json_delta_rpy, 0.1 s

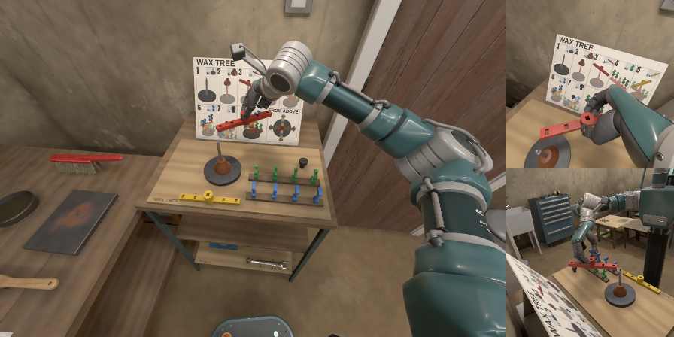R 632 -27 1061, 8 45 -89, 99 -17 0, 21, tips 15 30 124, 24 66 125, 6 65 125, -10 43 56, -22 42 51. Camera 132 -9 1375, 66 -5 -75, -8 -100 0

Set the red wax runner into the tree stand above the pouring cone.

{"arm": {"position": {"x": -3.6, "y": 5.5, "z": 3.1}, "rotation": {"roll": -0.1, "pitch": 0.0, "yaw": 3.8}, "grip": 0.07}}
